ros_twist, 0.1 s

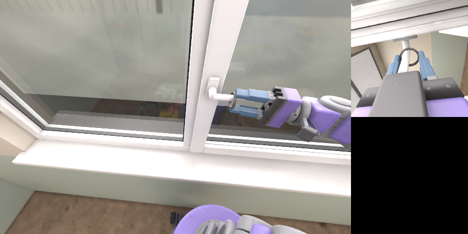R 343 4 630, 18 98 0, 1 0 -100, 42. Base. Head 5 48. Camera 50 145 879, 66 6 -74, 9 -100 0

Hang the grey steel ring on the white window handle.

twist: {linear: {x: 0.002, y: 0.005, z: 0.002}, angular: {x: 0.00, y: 0.00, z: 0.00}}
gripper: {position: 0.032}
cmd_vel: {linear: {x: 0.000, y: 0.000}, angular: {z: 0.00}}
head: {pan: 0.00, tilt: 0.00}
